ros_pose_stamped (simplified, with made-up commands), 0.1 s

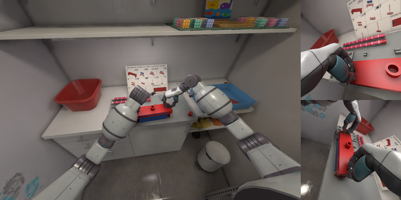R 647 -236 994, 0 0 -100, 38 93 -1, 22, tips 22 38 153, 30 81 155, 6 80 154. L 636 32 996, 0 0 -100, -85 -52 0, 24, tips 22 -31 154, 30 -77 155, 6 -74 155. Base. Head -8 42. Camera 116 -12 1551, 74 -10 -67, -14 -99 0
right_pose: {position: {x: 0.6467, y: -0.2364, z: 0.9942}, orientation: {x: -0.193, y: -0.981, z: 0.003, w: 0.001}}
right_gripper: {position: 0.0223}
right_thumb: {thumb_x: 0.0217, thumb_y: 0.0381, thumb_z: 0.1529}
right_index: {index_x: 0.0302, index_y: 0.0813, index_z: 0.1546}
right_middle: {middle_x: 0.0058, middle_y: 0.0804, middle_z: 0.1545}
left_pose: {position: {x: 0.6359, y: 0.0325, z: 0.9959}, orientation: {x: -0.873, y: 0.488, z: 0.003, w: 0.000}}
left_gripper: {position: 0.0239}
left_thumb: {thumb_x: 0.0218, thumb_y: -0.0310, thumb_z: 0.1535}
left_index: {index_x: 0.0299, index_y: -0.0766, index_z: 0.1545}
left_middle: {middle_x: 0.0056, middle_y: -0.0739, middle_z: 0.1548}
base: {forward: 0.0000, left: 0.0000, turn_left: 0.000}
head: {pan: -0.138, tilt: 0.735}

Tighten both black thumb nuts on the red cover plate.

right_pose: {position: {x: 0.6459, y: -0.2353, z: 0.9942}, orientation: {x: -0.257, y: -0.966, z: 0.003, w: 0.001}}
right_gripper: {position: 0.0052}
right_thumb: {thumb_x: 0.0227, thumb_y: 0.0472, thumb_z: 0.1509}
right_index: {index_x: 0.0301, index_y: 0.0743, index_z: 0.1528}
right_middle: {middle_x: 0.0059, middle_y: 0.0745, middle_z: 0.1534}
left_pose: {position: {x: 0.6347, y: 0.0324, z: 0.9958}, orientation: {x: -0.834, y: 0.551, z: 0.003, w: 0.000}}
left_gripper: {position: 0.0076}
left_thumb: {thumb_x: 0.0218, thumb_y: -0.0370, thumb_z: 0.1525}
left_index: {index_x: 0.0299, index_y: -0.0756, index_z: 0.1535}
left_middle: {middle_x: 0.0056, middle_y: -0.0729, middle_z: 0.1538}
base: {forward: 0.0001, left: -0.0001, turn_left: 0.000}
